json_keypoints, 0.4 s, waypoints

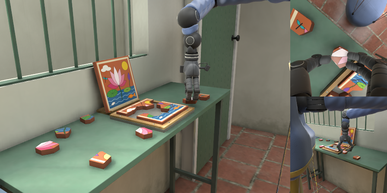R 461 -405 838, 2 1 -100, 8 100 1, 40, tips 0 -31 159, 15 32 160, -15 31 160. Base. Camera 753 711 1189, -7 -96 -28, -100 8 -2
{"arm": {"points": [458.7, -405.8, 958.3, 458.3, -434.6, 838.0, 463.0, -374.4, 838.7], "thumb": [0.0, -31.5, 159.3], "index": [15.2, 31.6, 160.2], "middle": [-15.2, 31.3, 160.3]}, "base": [0.0, 0.0, 0.000]}

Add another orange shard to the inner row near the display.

{"arm": {"points": [604.9, -356.3, 983.8, 613.0, -377.3, 863.7, 598.7, -334.0, 863.8], "thumb": [0.0, -22.3, 155.2], "index": [15.2, 25.0, 157.2], "middle": [-15.2, 24.7, 157.5]}}
